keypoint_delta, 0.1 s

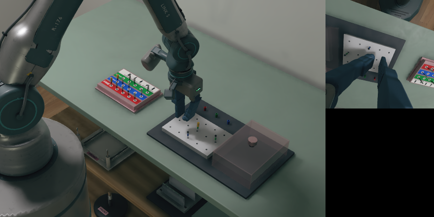R 62 994 1164, 4 100 8, -73 -2 68, 15. Camera 1081, 1 64 77, 100 -1 0

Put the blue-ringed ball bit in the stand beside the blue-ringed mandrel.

R515505477501500494501502494
